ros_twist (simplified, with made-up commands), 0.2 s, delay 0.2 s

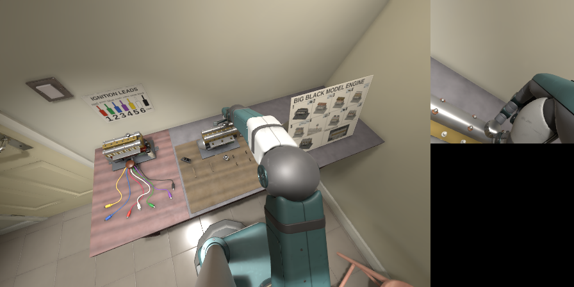R 183 695 1060, -2 2 -100, 22 97 2, 2, tips 7 36 123, 16 60 124, 6 45 80. Base. Head 71 60. Camera -36 237 1708, 17 47 -87, 94 -33 0

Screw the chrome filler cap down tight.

twist: {linear: {x: 0.000, y: 0.000, z: 0.000}, angular: {x: 0.00, y: 0.00, z: 0.00}}
gripper: {position: 0.014}
thumb: {thumb_x: -0.026, thumb_y: -0.005, thumb_z: -0.001}
index: {index_x: 0.019, index_y: 0.004, index_z: 0.001}
middle: {middle_x: 0.000, middle_y: 0.000, middle_z: 0.000}
cmd_vel: {linear: {x: -0.001, y: 0.000}, angular: {z: 0.00}}
head: {pan: 0.00, tilt: 0.00}
